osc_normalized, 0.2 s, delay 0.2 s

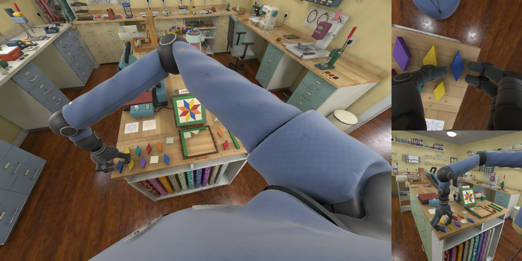R 499 339 26, 0 0 -100, -16 99 0, 37, tips 0 -31 158, 15 29 160, -15 29 160. Base. Head -12 52. Camera 130 -16 718, 59 -13 -80, -22 -98 0

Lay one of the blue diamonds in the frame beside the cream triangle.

[0.005, 0.002, -0.023, 0.000, 0.000, 0.000, 0.56, 0.000, 0.008, 0.012, 0.000, -0.005, 0.006, 0.000, -0.005, 0.006, 0.000, 0.000, 0.000, 0.000, 0.000]
